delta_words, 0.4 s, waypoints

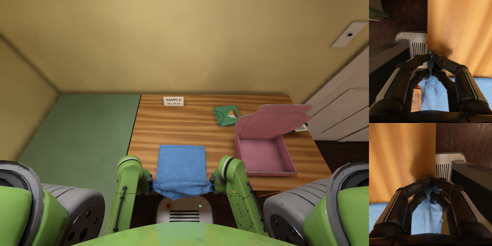R 158 727 106, 1 100 -6, -1 -6 -100, 0, tips 18 -5 147, 18 4 147, -18 4 147, -18 -11 146. L -181 725 105, 1 100 -6, 0 6 100, 0, tips 19 10 147, 18 -6 147, -18 -7 147, -18 8 147. Base. Head 0 57. Camera 748, 0 84 54, 100 0 0

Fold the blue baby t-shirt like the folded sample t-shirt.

R up 2 away 1 tipaway 1 open 25t500484500i500517500m500520499r500488500 L up 1 away 1 tipaway 1 open 28t499513500i500482499m500484499r500516500 E500500
